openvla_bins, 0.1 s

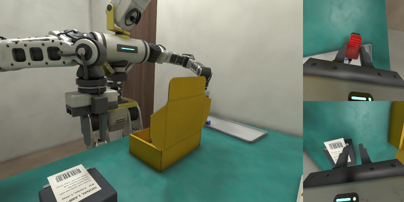R -144 94 402, -3 97 23, 72 -14 68, 30. L 256 48 890, -13 96 23, -19 -26 95, 35. Base. Camera 1129, 3 -98 -22

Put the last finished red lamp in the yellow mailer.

128 128 128 128 128 128 71 117 128 111 128 140 120 52 128 128 128
